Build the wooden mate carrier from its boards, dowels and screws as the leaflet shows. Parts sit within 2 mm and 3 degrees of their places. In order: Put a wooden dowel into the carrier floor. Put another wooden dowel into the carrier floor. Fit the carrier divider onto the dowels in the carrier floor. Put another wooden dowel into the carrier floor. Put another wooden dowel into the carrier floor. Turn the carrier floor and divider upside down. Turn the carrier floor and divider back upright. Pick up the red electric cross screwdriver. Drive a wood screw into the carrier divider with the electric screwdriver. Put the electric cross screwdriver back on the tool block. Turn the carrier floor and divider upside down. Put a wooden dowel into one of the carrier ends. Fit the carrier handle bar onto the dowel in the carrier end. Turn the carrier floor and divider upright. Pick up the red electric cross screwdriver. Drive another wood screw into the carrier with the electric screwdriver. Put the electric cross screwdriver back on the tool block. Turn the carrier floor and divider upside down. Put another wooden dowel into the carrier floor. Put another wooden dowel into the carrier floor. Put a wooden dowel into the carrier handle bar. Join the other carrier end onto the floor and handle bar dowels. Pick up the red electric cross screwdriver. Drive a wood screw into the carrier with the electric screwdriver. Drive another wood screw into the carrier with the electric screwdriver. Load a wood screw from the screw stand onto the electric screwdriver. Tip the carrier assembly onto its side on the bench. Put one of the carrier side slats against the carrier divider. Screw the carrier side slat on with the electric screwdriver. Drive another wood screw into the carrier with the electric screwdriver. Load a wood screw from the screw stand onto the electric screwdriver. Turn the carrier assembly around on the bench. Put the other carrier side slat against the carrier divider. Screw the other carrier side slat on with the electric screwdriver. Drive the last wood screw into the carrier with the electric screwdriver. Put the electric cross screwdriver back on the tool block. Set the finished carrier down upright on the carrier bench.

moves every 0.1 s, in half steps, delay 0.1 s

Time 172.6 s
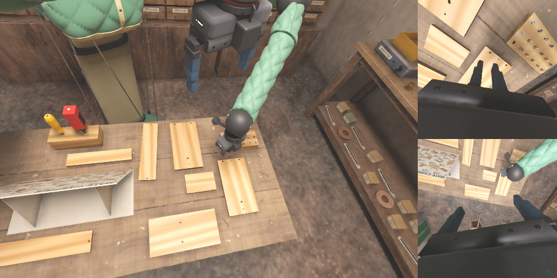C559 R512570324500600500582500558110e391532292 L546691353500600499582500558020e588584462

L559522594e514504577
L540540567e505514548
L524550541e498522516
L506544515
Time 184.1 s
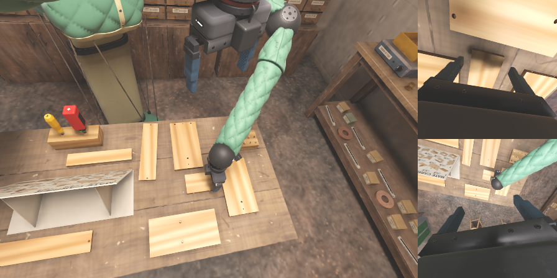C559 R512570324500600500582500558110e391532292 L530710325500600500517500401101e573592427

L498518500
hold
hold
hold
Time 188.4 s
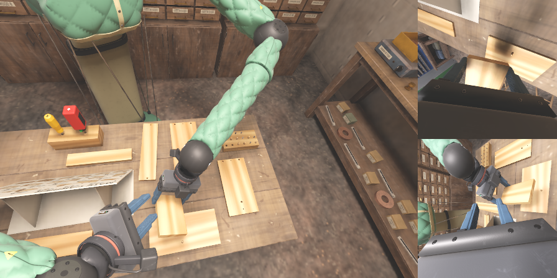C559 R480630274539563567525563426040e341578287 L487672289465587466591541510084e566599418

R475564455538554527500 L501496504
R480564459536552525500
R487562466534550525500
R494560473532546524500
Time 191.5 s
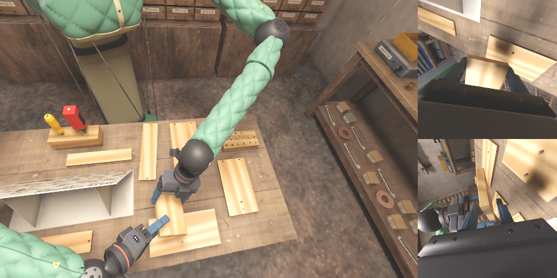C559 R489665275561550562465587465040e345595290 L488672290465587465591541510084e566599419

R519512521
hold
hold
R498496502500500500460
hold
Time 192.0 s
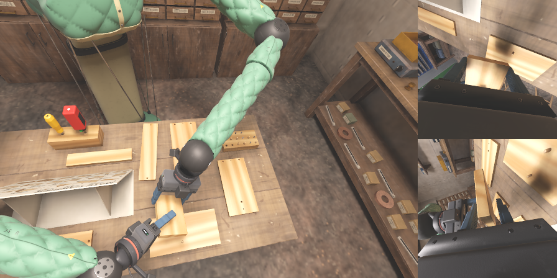C559 R492667277561550561465587465040e347596291 L488672290465587465591541510084e566599419

R501496504
hold
hold
hold
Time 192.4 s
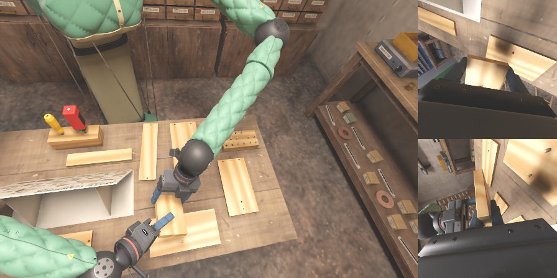C559 R492667277561550562465587465016e347596291 L488672290465587465591541510084e566599419

hold
hold
L500498502500500500516
hold
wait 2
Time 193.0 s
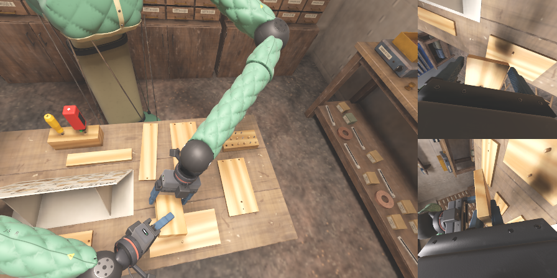C559 R492667277561550562465587465016e347596291 L488672290465587465591541510100e566599419

R494500501503500504500 L503490506
R483506496506498511500 L506480511
R476516491510498527500 L513466516
R476524487517496546500e575476491 L517456522
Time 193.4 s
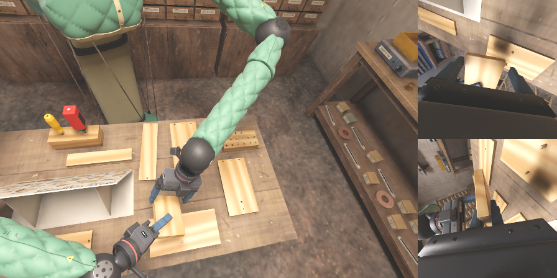C559 R489669276556552564458585468016e348595290 L489669291465587465591541510100e568598421

R482532487518496564500e610468490 L521456517499500496460
R496536486514498577500e643466493 L523466507498498488460
R512542488506502582500 L523488489496494474460
R527546488496506583500 L524506472494492460460
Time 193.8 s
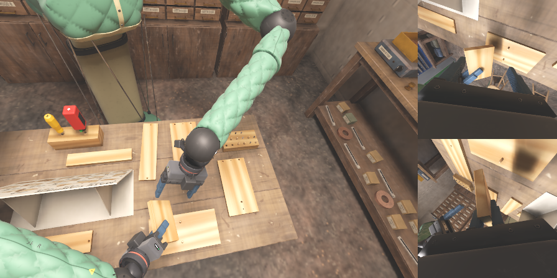C559 R487677273526565571422557476016e370586288 L494663292473589463594533511072e570592421

R539548490487510577500 L523514462493490456460e464470435
R549548493480512568500 L521516464496492458460
R554548496476512554500 L516510471497492464466
R549544501477510538500 L513506482496494476500
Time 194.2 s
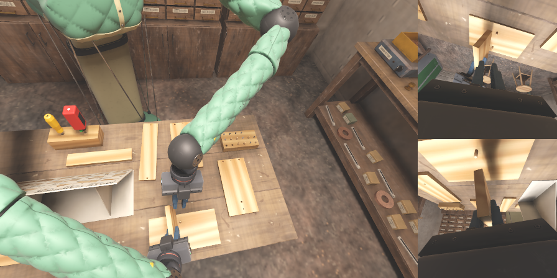C559 R496688270497578562403512480016e400584294 L498667284501592460599506516000e564586410

R535540503483506525500 L509500491498496486500
R515534506
R505522503496502503500 L496496503500500498500
L496498503
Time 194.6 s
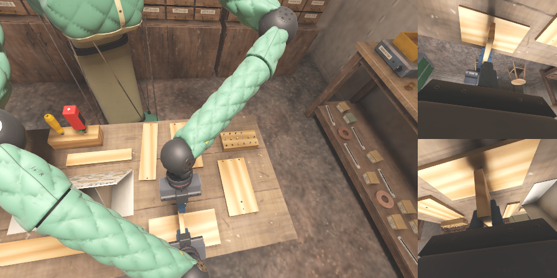C559 R501696271490582557402500482016e410588298 L499667283508591459598500518000e562585408

R498500502
hold
hold
hold
hold
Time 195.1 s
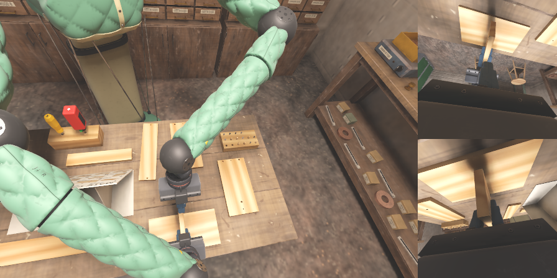C559 R501697271490582556401500483016e410589299 L499667282508591459598500518000e562585408

R496496503
hold
hold
hold
hold
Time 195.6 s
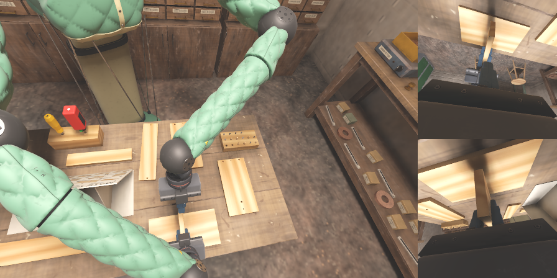C559 R501697271490582556401500483016e410589298 L499667282508591459598500518000e562585408

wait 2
R498502502 L499514496
R498506502 L500530490
R496510503 L502540486
R496510501498500502500 L504538483e475530482
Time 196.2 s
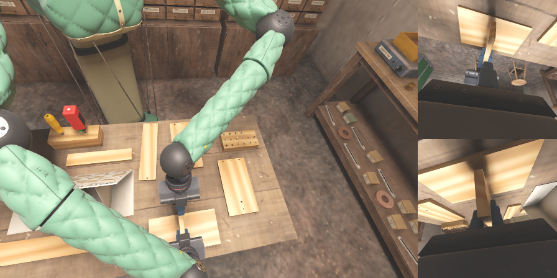C559 R501698271490582556401500483016e411590299 L499673280508591459598500518000e560588406

R498512500 L502540486e475528482
R498512502 L500540488498502500500e475530482
R499514504 L500538488e475532483
R497518507 L502536488e473530482
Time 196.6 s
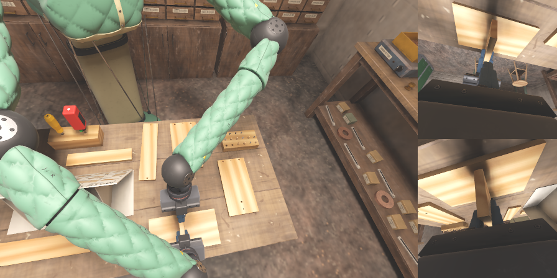C559 R501700270489582556401499483016e412592300 L500681277507591458599500517000e557593404

R497520505 L501524492
L502510498
R497520507
hold
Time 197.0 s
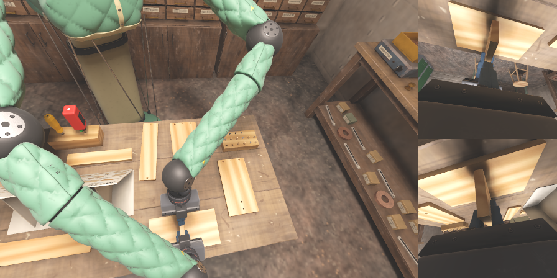C559 R501701270489582556401499483016e414593302 L500685276507591458599500517000e555595403

hold
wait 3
L498496498
hold
hold
